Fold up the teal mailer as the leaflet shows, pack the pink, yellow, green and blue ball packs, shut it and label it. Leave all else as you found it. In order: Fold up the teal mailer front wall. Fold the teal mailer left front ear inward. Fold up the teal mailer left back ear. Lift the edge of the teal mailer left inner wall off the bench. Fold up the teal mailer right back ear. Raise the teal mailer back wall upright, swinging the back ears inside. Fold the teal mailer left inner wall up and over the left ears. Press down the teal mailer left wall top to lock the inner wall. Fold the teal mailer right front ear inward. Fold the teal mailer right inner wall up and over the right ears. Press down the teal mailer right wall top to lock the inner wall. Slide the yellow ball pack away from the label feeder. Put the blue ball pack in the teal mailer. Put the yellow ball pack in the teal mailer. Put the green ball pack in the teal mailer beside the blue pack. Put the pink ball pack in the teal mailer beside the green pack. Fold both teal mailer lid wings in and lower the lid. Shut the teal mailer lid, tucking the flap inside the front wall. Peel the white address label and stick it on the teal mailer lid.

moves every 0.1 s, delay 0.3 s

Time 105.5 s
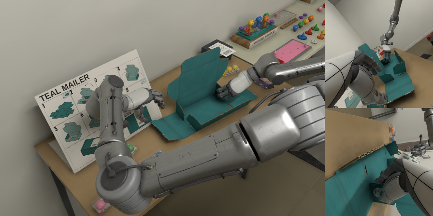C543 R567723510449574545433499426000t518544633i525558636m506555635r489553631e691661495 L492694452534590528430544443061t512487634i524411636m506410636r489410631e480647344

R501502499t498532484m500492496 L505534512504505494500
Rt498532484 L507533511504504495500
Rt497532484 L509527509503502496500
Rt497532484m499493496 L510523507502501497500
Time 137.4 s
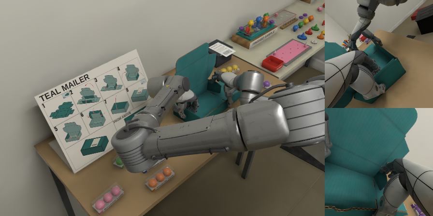C543 R563717505491597523463475590104t508483628i525620630m507626628r489620627e661697452 L526719475506599509419510442022t516464633i524425636m506427635r489431631e484651375

R503478498t500502501i500496502m500498501r500498502 L501507499t500491498i499509498m500503500
R505480496t501505503i500492504m500496502r500494504 L501509500t500490497
R505484493500497500500t501508505i500490505m500493504r500491504 L501509500t500489497i499508498
R501490488500490500500t501510504i500489503m500491503r500489503 Lt500488496i499509498m500502499
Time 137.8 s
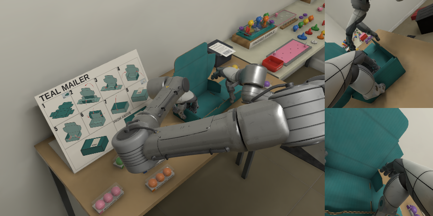C543 R564709504491597521463477590104t508482628i525621630m506620631r489621627e660696453 L526720475506599509419510442018t516463633i525428635m506430634r489433631e485652375

R497495484500485500500t501510503i500489502m500489502r500489501 Lt500487496i499509498m500503499
R496496482500484500500t502510501i500490500m500489501r500489500 Lt500486496i499510498
R496496483500483500500t501506500i500491499m500489500r500490500 Lt500485495i499510498
R496496483500483501500t500502500i500491500m500490500r500490500e514495513 Lt500484494i499511497m500503499
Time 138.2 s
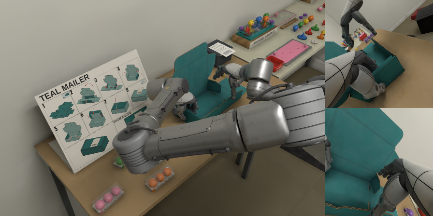C543 R565704500489597521454477586101t509492633i525607636m506611635r489610631e661696454 L525721475506599509419510442016t517462632i525429635m506431634r489433631e485653376

R495496484500483501500t501503500i500490500m500490500r500490500 L502504500t500484494
R495496485500483501500t501506500i500490500m500490500r500490500 Lt500483494i499512497m500503499
R495496484499483501500t502509500i500489500m500489500r500490500 Lt500482494m500504499
R495496484499483500500t502510500i500495500m500489500r500494500 Lt500482493i499512497
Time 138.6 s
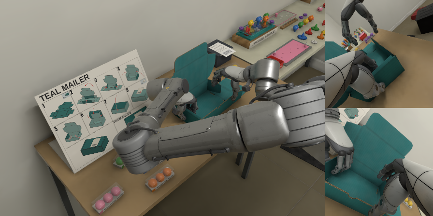C543 R562702492484597518434476571080t510499634i525595636m506597635r489596631e667695458 L525722475506599509419510442014t517461632i525430635m506431634r489433631e485653376

R495496485500483500500t502510500i500495500m500495500r500495500 Lt500480492i498513496
R495496485500483501500t502511500m500496500r500496500 Lt501479491i498515495m500506498r500502500
R493497483500487501500t500502500 Lt501478491i498516495
R488500476500494501500t500512499i500491499m500494499 Lt500480492i498516495m500506498
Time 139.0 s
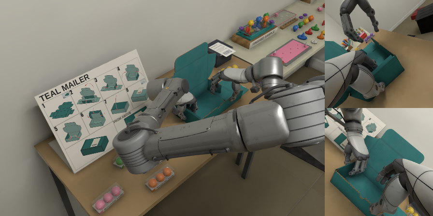C543 R559701485480597513418476551057t512510634i524584636m506583635r489585631e671692463 L525722475506599509419510442013t517460632i525430635m506432634r489433631e485653376

R482503468500500502500t500501500i500499500m501500500 L502501500500500500500t500480492i498516495m500506498
R479505462501505502500t500503500m500501500 Lt500479491i498517494m500507497r500501500
R477509463501507502500e472514467 Lt500478490i498518494
R475515468500506502500e475507478 Lt500477490i498519494m499508497
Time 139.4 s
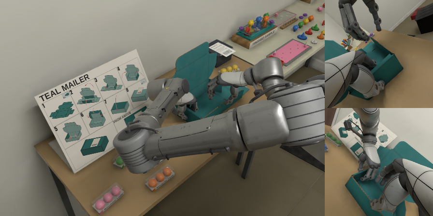C543 R554700475477597510411475539041t514521634i525577635m506578635r489582631e671691466 L526722475506599509419509442007t518456631i524432635m507434634r489435631e485653376

R479517478500503501500e481500497 Lt500476489i498520493r500502500
R489510490e490498505 Lt500475488i497521492m499509496
Re497498503 Lt501474487i497522491m500510496r500502500
Lt501473487r500506498
